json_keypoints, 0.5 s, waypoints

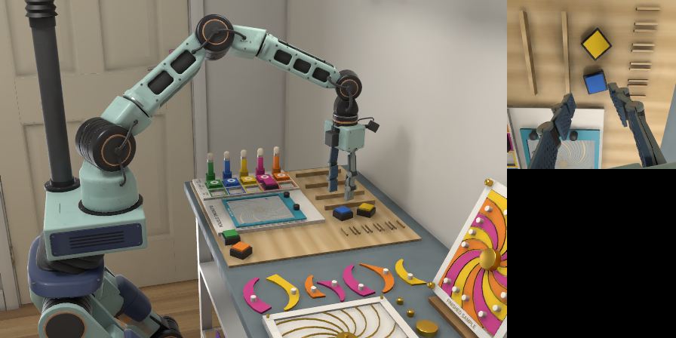R 627 20 91, -1 0 -100, 27 -96 -1, 56. Base. Camera -2 -1375 747, 25 90 -37, 96 -27 0
{"arm": {"points": [627.7, 19.4, 210.7, 616.6, 56.2, 90.9, 637.2, -16.6, 90.6]}, "base": [0.0, 0.0, 0.000]}

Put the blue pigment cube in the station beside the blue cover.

{"arm": {"points": [632.5, 11.3, 159.4, 622.1, 47.8, 39.4, 643.4, -24.8, 39.4]}}
